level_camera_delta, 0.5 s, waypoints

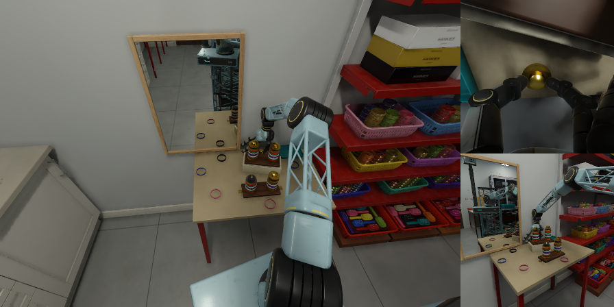R 208 926 961, -5 100 0, -100 -5 -4, 31, tips 0 -28 176, 30 125 157, 0 26 178, -30 124 157. Base. Camera 955, 0 71 71, 100 0 0

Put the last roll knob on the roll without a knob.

R500500500500500500478t500524491i500491507m500467486r500491507
